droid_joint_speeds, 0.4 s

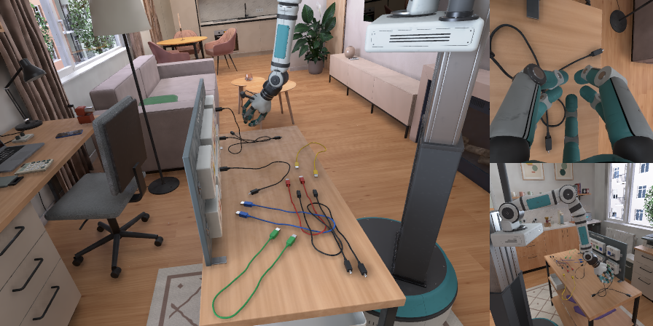R joints -8 70 100 6 -27 106, 666 71 907, 61 3 -79, -18 -97 -18, 25, tips 0 -20 146, 19 -6 147, 12 17 147, -12 17 147, -20 -7 147. Torso joints 943. Base. Camera 21 1221 1410, 45 -75 -48, -88 -47 -9

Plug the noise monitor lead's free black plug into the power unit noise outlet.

[-0.15, 0.23, -0.52, 1.58, 0.15, -0.74, 0.84, 0.000, 0.000, 0.000, 0.000, 0.000, 0.000, 0.000, 0.000, 0.000, 0.000, 0.000, 0.000, 0.000, 0.000, 0.000, 0.000, 0.000, 0.000, 0.000]
